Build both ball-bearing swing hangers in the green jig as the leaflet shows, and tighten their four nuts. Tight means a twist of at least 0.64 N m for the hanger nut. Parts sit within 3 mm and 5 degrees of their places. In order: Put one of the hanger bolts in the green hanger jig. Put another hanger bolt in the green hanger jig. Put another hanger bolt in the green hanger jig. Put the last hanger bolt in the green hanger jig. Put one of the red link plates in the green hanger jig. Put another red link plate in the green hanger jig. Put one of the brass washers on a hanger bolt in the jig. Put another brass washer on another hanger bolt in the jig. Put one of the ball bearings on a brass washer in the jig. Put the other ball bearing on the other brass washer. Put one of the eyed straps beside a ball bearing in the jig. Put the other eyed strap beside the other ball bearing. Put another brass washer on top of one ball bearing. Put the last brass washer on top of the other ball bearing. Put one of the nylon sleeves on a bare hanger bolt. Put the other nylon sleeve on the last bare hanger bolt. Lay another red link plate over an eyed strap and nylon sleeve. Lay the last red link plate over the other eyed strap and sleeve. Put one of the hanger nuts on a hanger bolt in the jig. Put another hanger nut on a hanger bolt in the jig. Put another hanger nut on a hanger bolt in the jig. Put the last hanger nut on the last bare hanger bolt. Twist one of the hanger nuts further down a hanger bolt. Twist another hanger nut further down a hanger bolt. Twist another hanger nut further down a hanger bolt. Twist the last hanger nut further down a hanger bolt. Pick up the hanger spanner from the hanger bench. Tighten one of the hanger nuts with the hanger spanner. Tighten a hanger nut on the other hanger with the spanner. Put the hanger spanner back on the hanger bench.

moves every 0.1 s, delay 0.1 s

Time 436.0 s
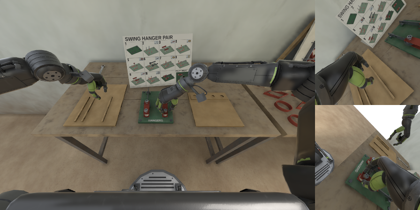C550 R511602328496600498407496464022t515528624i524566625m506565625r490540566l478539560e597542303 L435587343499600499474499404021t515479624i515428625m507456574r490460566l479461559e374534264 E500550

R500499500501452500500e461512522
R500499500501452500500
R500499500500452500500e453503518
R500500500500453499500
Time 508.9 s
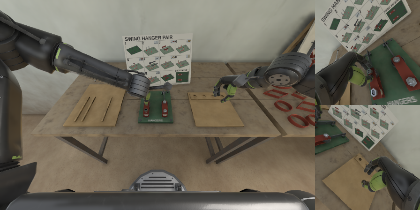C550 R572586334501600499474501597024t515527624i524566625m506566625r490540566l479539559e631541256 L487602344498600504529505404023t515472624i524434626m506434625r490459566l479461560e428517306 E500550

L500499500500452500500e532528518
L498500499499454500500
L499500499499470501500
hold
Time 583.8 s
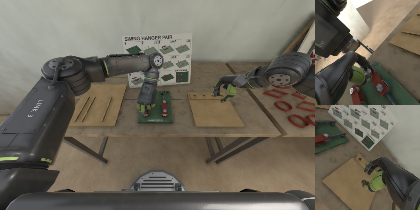C550 R572586334501600499474501597024t515527624i524566625m506566625r490540566l479539559e631541256 L486602330498600496530505595011t514466624i524440625m506440625r490457556l478458551e437544315 E500550

Ll501501501
hold
Lt500498499i499502499
Lt500499500i500501500m500501500l500499500
Lt500502500i500498500m500498500r500500499
Lt500504500i500496500m500496500
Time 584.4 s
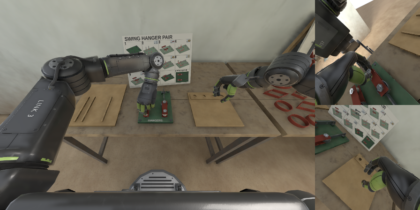C550 R572586334501600499474501597024t515527624i524566625m506566625r490540566l479539559e631541256 L486602330498600496530505595013t514467624i524439625m506439625r490457557l478458552e437544315 E500550

hold
hold
Lm500499500
hold
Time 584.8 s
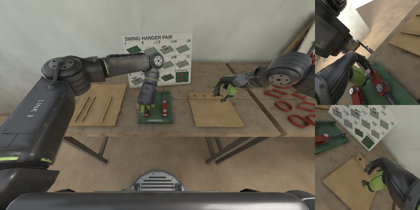C550 R572586334501600499474501597024t515527624i524566625m506566625r490540566l479539559e631541256 L486602330498600496530505595020t514470624i524435625m507435625r490457557l478458552e437544315 E500550

L499498499500493499500
L499497498501474499500
L498497498501458500500e469501495
L497497498500453500500r500502502l500501501
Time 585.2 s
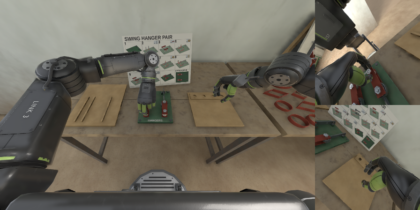C550 R572586334501600499474501597024t515527624i524566625m506566625r490540566l479539559e631541256 L486602330500600496495504600020t514471624i524435625m507435625r490457557l478458552e429545313 E500550

L498498498500452499500t501501500i500499500r500502504l501503503e458499488
L499499497500452499500r500501503l500502503
L499498497500451499500r500501507l501503504e456496481
L500498497500451499500
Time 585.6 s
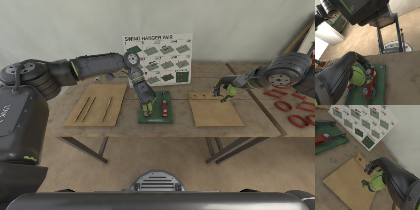C550 R572586334501600499474501597024t515527624i524566625m506566625r490540566l479539559e631541256 L486602329502600497424503565021t515471624i524435625m507435625r490459562l479461556e411544307 E500550

L500499497500452499500l501501503e463489477
L500499498500452499500m500499500
L500499498501454499500r500500501
L500499498501460499500l500500501e485473482
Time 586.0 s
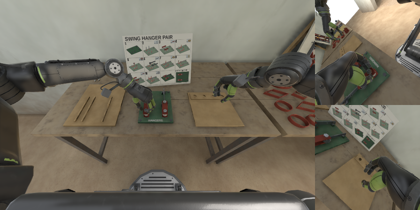C550 R572586334501600499474501597024t515527624i524566625m506566625r490540566l479539559e632541256 L486602329503600500400503502022t515471624i524435625m507434625r490460565l479462558e397538297 E500550

L500499498501466499500
L501499498500470500500e507459491
L501499498500475500500l500499501e517455494
L500498499500479500500
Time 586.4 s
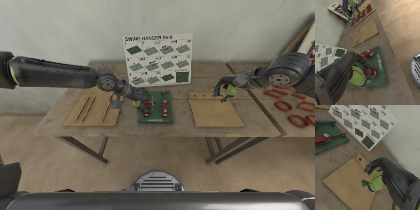C550 R572586334501600499474501597024t515527624i524566625m506566625r490540566l479539559e631541256 L486602329503600502408503461022t515471624i524435625m507434625r490460566l479461559e399521293 E500550

L500499498500481500500e512479497
L499500498500481500500e499502500
L499500499500478500500e489522504
L499499500500468500500e490534510
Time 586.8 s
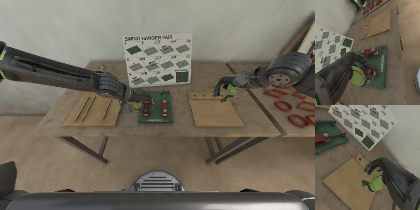C550 R572586334501600499474501597024t515527624i524566625m506566625r490540566l479539559e631541256 L486602328502600502422502438022t515471624i524435625m507434625r490460566l478461559e400520293 E500550

L500498500501459499500
L501498501501454499500
L502498500501452500500
L502499500500452500500e548496525
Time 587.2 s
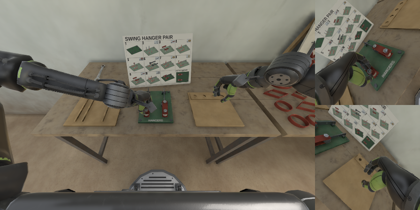C550 R572586334501600499474501597024t515527624i524566625m506566625r490540566l479539559e632541256 L487602329501600504476504403022t515471624i524435625m507434625r490460566l478461559e407527301 E500550

L501499500500451500500
L501499500500452501500e554494518
L500500499500452501500e552495514
L499499500500451501500
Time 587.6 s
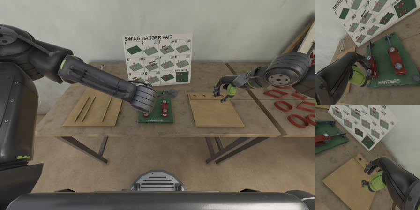C550 R572586334501600499474501597024t515527624i524566625m506566625r490540566l479539559e631541256 L487602329499600504546504411022t515471624i524435625m507434625r490460566l478461559e429525309 E500550

L499499500499455501500
L499500499499473501500
L499500498500490500500
L499499498
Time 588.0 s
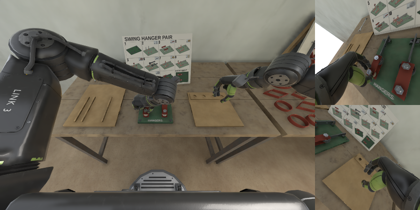C550 R572586334501600499474501597024t515527624i524566625m506566625r490540566l479539559e631541256 L487602329497600503580504440022t515471624i524435625m507434625r490460566l478461559e437528311 E500550

hold
hold
hold
L500500499500505500500
L499500499500510500500
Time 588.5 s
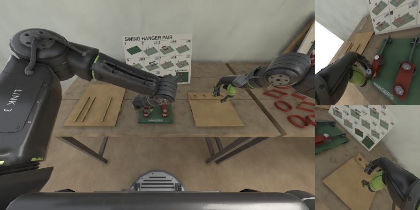C550 R572586334501600499474501597024t515527624i524566625m506566625r490540566l479539559e631541256 L488602329497600503579504439022t515471624i524435625m507434625r490460566l478461559e437528312 E500550

L499500499500510500500e496495498
L499501499500508500500t500497500i500504500m500505500
Lt500497500
Lt500497501
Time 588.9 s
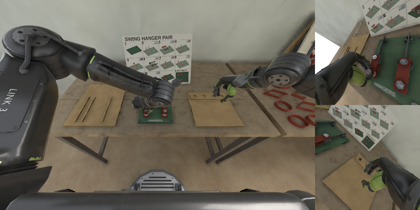C550 R572586334501600499474501597024t515527624i524566625m506566625r490540566l479539559e631541256 L488602329497600503570504429017t515470624i524437625m507437625r490460566l478461559e436527311 E500550

Lt500498501i500504500m499500500
Lt500497501m500499500
Lt500499499i499500500m500502499
Lt501496498i499500499m500504499r500500498l500500498
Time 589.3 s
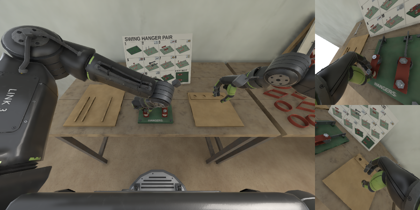C550 R572586334501600499474501597024t515527624i524566625m506566625r490540566l479539559e631541256 L488602329497600503570504429014t515468625i524440625m506437625r490460566l478461559e436527311 E500550

Lt500498498m500503499r500500497
L499499499500504500500t500497499l501500497
L499499498500520500500i500502500r500500497
L498499498500537500500t500496499m500502499r500500497l501499498
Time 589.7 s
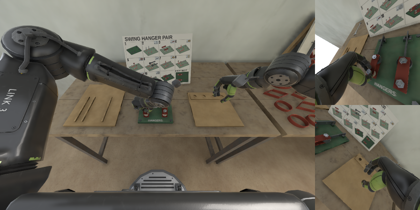C550 R572586334501600499474501597024t515527624i524566625m506566625r490540566l479539559e631541256 L487602329497600503560504420013t515467623i523439625m506438625r490460563l479461557e433526310 E500550

L498499498500544500500l500499498e462494489
L498500498500546500500t500496499m500503499r500499497l500499498
L498499498500546500500t500496499m500504499l500500498e454499482
L498499498500546499500t499495499i500502499r500499497l500499498
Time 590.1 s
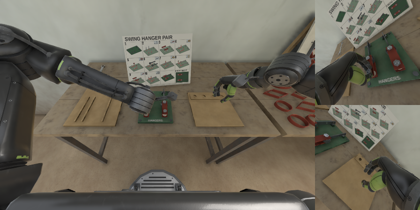C550 R572586334501600499474501597024t515527624i524566625m506566625r490540566l479539559e631541256 L487603329499600504505504400011t516466623i523440625m506439625r490459560l479460554e415525305 E500550

L498500498500546499500t499495499l500499498e455503476
L497500498500545500500t499494498i500503499m500505498r499499498l500499498
L497499499500540500500
L498500499499534499500t498495498r500499499e489488487
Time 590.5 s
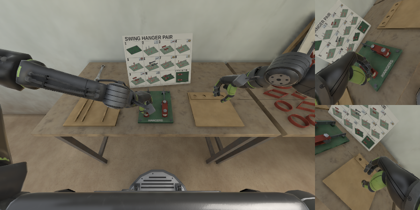C550 R572585334501600499474501597024t515527624i524566625m506566625r490540566l479539559e631541256 L487602328501600503441503420010t516465623i524441624m507439625r490458557l478459552e400525295 E500550

L498500499499531499500t498495499r500499499e502477491
L498499499499526499500e507482495
L498499500500522500500e498502499
L498499501500521500500e489525503
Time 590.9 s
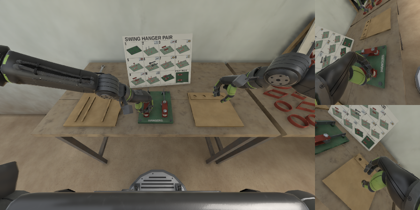C550 R572586334501600499474501597024t515527624i524566625m506566625r490540566l479539559e631541256 L486602328502600502412503452010t516466624i524442624m507439625r490457556l478459551e400520293 E500550

L498499501500521500500t499497499i500499500m499504499e484538504
L498499500500525500500e486548506
L498499500500532500500e493553509
L497499500500538499500t498496499i499501500
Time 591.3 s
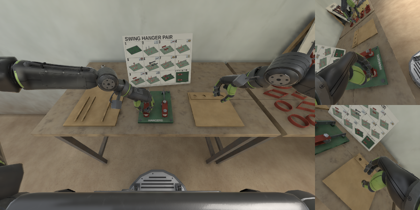C550 R572586334501600499474501597024t515527624i524566625m506566625r490540566l479539559e631541256 L487602329503600500401503485011t516466624i524441624m506439625r490457556l478459551e395539296 E500550

L498499501500543499500t498497499r500500501
L499499501501546500500t498496499
L499499501501547500500i500502499r500499500e535511524
L499500501500547500500t498494498m500505498
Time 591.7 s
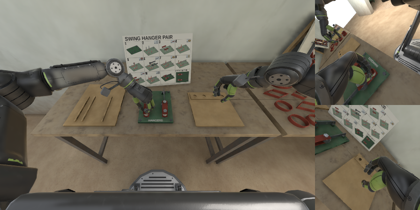C550 R572586334501600499474501597024t515527624i524566625m506566625r490540566l479539559e631540256 L486602329503600498412504548010t516466624i523441625m506439625r490458557l478459551e405548304 E500550

L500500501500547500500e544501522
L500499500501546501500i500502500m500506498r500500499
L500499500501546501500e545495516
L500499501501547501500
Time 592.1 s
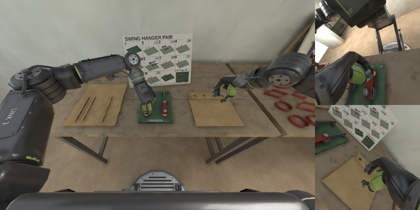C550 R572586334501600499474501597024t515527624i524566625m506566625r490540566l479539559e631540256 L486602329502600496464505593010t515465624i524442624m506439625r490457556l478459551e423549312 E500550

L500499501501547501500e542491509
L500499500501542501500e535484505
L500498500501525501500
L499499500501509501500
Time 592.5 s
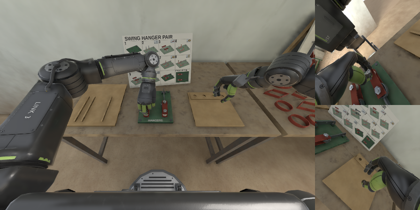C550 R572585334501600499474501597024t515527624i524566625m506566625r490540566l479539559e631541256 L486602329500600495528505596010t515466624i524442625m506439626r490457556l478459551e436545314 E500550

Lt498495499
L498499500501500501500t499496499i500501500m501505498
hold
Lt499497499m500503499r500500501
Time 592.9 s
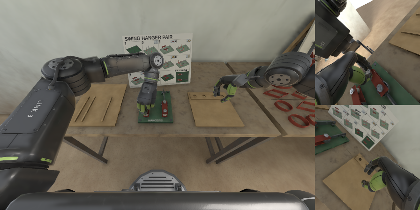C550 R572585334501600499474501597024t515527624i524566625m506566625r490540566l479539559e631541256 L486602330499600495530505595010t515466624i524442625m506439626r490457556l478459551e437544315 E500550

L499499499t500499500i500500499m499501500r500501500
Lt500501500i500498500m499499500r500500499
Lt500503500i500496500m499497500r500500499
Lt500504500i500495501m500496500
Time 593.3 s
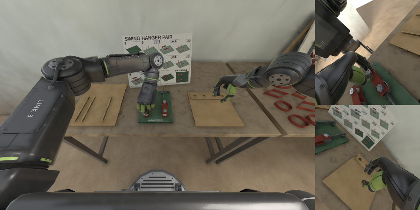C550 R572586334501600499474501597024t515527624i524566625m506566625r490540566l479539559e631541256 L486602330499600496530505595012t515467624i524441624m506438626r490457556l478459551e437544315 E500550

Li500497500
Li500497500m500498500r500501502l500501502
Lt500501500i500498500m500499499r500503503l500501504
L499499499500495500500t500501500i500497500r500502506l500501503
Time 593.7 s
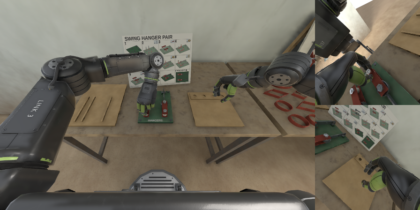C550 R572586334501600499474501597024t515527624i524566625m506566625r490540566l479539559e631541256 L486602330499600496530505595020t515471624i524436625m505435626r490458558l478460553e437544314 E500550

L499498499500478500500m501500500r500501504l501501505e487498498
L498497498501461500500t500501500r500500503l501501504
L497497498501453500500r500500502l501501504
L497498498500452499500i500500501r500500502l500500502e457499488
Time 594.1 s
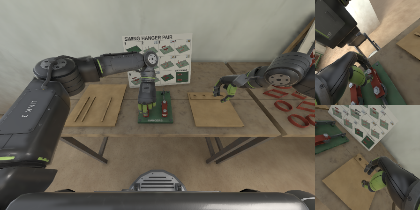C550 R572586334501600499474501597024t515527624i524566625m506566625r490540566l479539559e631541256 L486602329499600496490503599022t515471624i524434625m506434626r490460562l479461558e426545312 E500550

L499498498500452499500r500500502
L500498497500451499500r500500502l500500501
L499499497500451499500r500500502e456494478
L499499498500452499500
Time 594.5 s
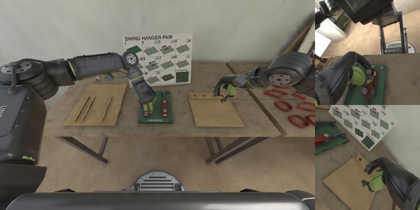C550 R572586334501600499474501597024t515527624i524566625m506566625r490540566l479539559e631541256 L486602329502600497426503568022t515471624i524434626m506434626r490460565l479461559e407543305 E500550

L500499498501451499500e467483476
L500499497501453499500
L500498497501460499500
L501499498500466499500e495469487
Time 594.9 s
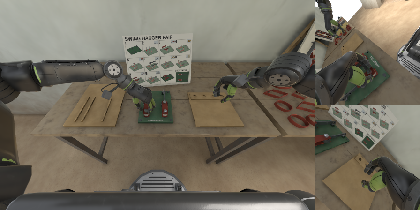C550 R572586334501600499474501597024t515527624i524566625m506566625r490540566l479539559e632541256 L486602329503600500400503503022t515472624i524434626m506434626r490460566l479461560e396534296 E500550

L501499499500470500500
L501499499500475500500e516455493
L501499498501479500500
L500499498500482500500e521467496
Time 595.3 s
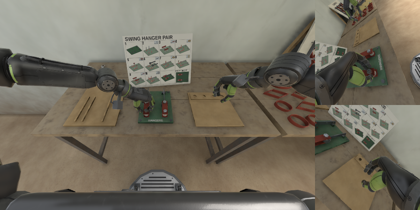C550 R572586334501600499474501597024t515527624i524566625m506566625r490540566l479539559e631541256 L486602329502600502409503459022t515472624i524434626m506434626r490460566l479461560e403515292 E500550

L499499497499483500500e506490498
L499499498500483500500e493510501
L499499500501477500500e484529506
L499499501501467500500e489537512
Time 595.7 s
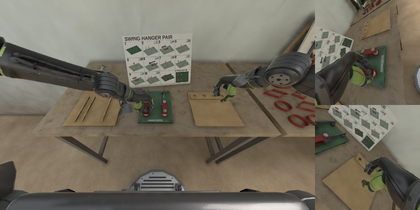C550 R572586334501600499474501597024t515527624i524566625m506566625r490540566l479539559e631541256 L486602328501600502424502435022t515472624i524434626m507434626r490460566l479461560e401518293 E500550

L500498501501459499500
L502498500501455499500
L502499500500452500500e541498525
L502499500500451500500
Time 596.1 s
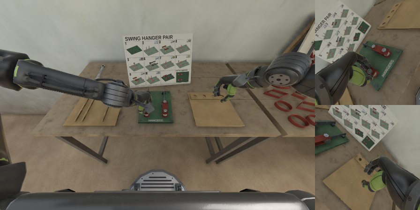C550 R572586334501600499474501597024t515527624i524566625m506566625r490540566l479539559e632540256 L487602329501600503471504404022t515472624i524434626m507434626r490460566l479461560e410525302 E500550

L501499500500452500500e552497521
L500500499500452501500e552497517
L500500499499452501500e550496512
L500500499499452501500
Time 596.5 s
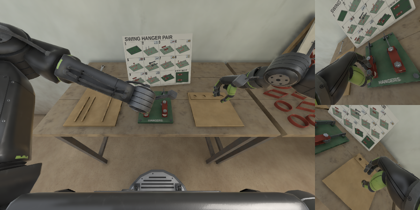C550 R572586334501600499474501597024t515527624i524566625m506566625r490540566l479539559e631541256 L487602329498600503550504413022t515472624i524434626m506434626r490460566l479461560e430524309 E500550

L500499500500457501500
L499499499500476501500
L499499499499493500500
hold
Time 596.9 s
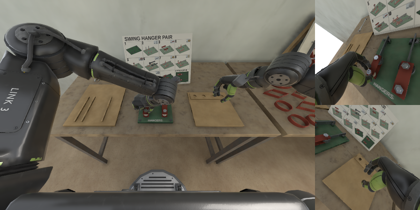C550 R572586334501600499474501597024t515527624i524566625m506566625r490540566l479539559e631541256 L487602329496600503579505439022t515472624i524434626m506434626r490460566l479461560e438526311 E500550

L499499499500500500500
L499499499500502500500
L499500499500506500500
L499500499500511500500e495495498
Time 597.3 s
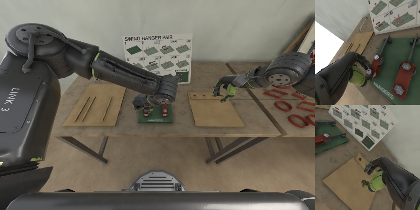C550 R572586334501600499474501597024t515527624i524566625m506566625r490540566l479539559e631541256 L487602329496600502577504436022t515472624i524434626m506434626r490460566l479461560e438526311 E500550

L499499498500517500500
L499499498500521500500
L498500498500524500500
L499500498500525500500
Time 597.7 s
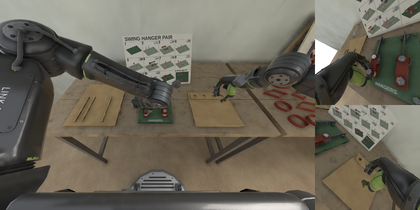C550 R572586334501600499474501597024t515527624i524566625m506566625r490540566l479539559e631541256 L487602329497600503559504419022t515472624i524434626m506434626r490460566l479461560e432524309 E500550

L499499498500523499500e482495494
L499499499501518499500
L499500499501513500500
L499501499500508500500t500496501i500506500m500506500
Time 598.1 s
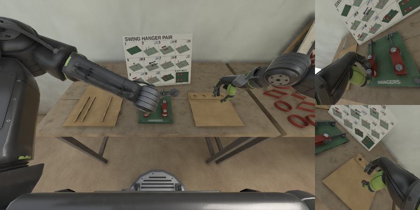C550 R572586334501600499474501597024t515527624i524566625m506566625r490540566l479539559e631541256 L487602329498600504531504405022t515472624i524434626m506434626r490460566l479461560e426523308 E500550

L499500499500504500500
Lt500496500
Li500502499m500502499
L499499498500505499500t501495498i499503499m500503498r500500499l500500498
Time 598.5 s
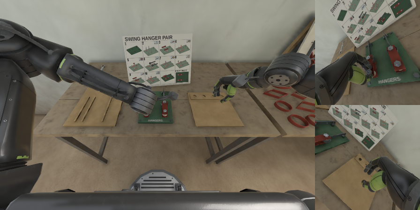C550 R572586334501600499474501597024t515527624i524566625m506566625r490540566l479539559e631541256 L487603329498600504525504403014t515468625i524440626m507438626r490460566l479461560e424523307 E500550

L499499498500522499500t501494498m500504498r500500497l501500497
L498499498500537500500t500493498i499504499m500505498e462500485
L497499498500543500500t500495499r500500497l501499497
L498499498500544500500t499494499i500504499r500500497e457502478
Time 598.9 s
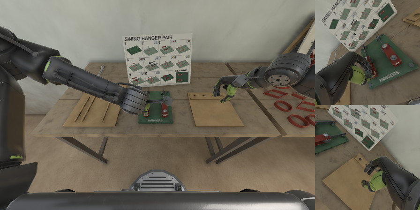C550 R572586334501600499474501597024t515527624i524566625m506566625r490540566l479539559e631541256 L487603328500600504487504401011t516466624i523441625m507439625r490460563l479461557e411523302 E500550

L498499499500545500500t498494498m499505498l500500498
L498499499500542500500t498493498m499506498r500500497l500500498e476495481
L498499499500533499500l500500498
L498499499500523499500r500499497l500499498e499486492
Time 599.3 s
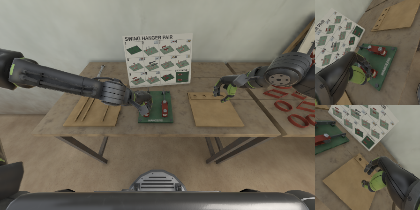C550 R572586334501600499474501597024t515527624i524566625m506566625r490540566l479539559e632541256 L487603328501600503431503428009t516465624i524442625m506439625r491460560l479460554e400521294 E500550

L499499499499519500500t498494498l500499498
L499499499499519500500t497497499i499501500m500505499
L498499500500519500500r499499499l500499499e500499499
L498499501501519500500m500504498
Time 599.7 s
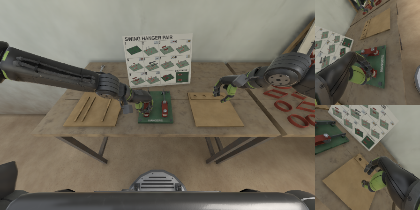C550 R572586334501600499474501597024t515527624i524566625m506566625r490540566l479539559e631541256 L486603328502600502411503455010t516466624i523442625m506440626r490459557l479459552e402516293 E500550

L498499500500520500500r499499500e481537504
L498499499500520500500e482543505
L498499500500521500500l500500501e486543505
L498499500500530500500i500501499
